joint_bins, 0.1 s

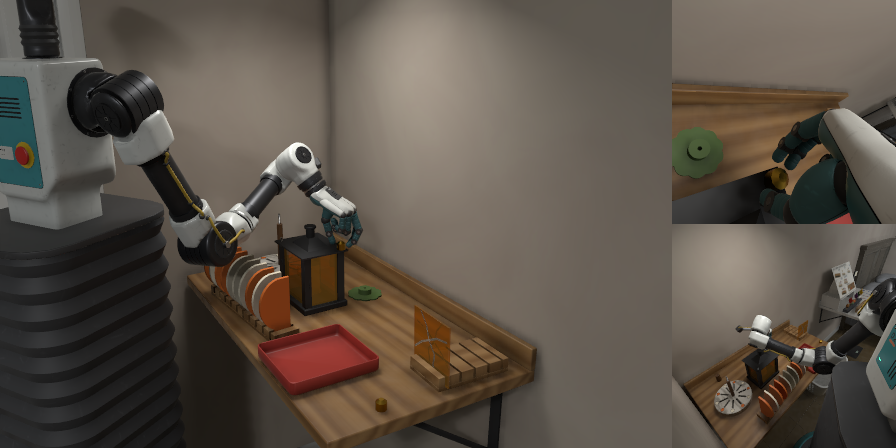R joints 20 7 93 -30 -101 66, 464 -374 174, 0 0 -100, 22 -98 0, 29, tips 19 26 124, 23 69 125, 6 70 125, -10 40 65, -22 40 57. Torso joints 450. Base. Camera -804 -1035 666, 84 45 -30, 47 -88 -1

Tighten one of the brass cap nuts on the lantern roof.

128 129 131 131 127 122 103 130 133 128 128 128 128 128 127 128 128 128 128 128 128 128 128 128 128 128
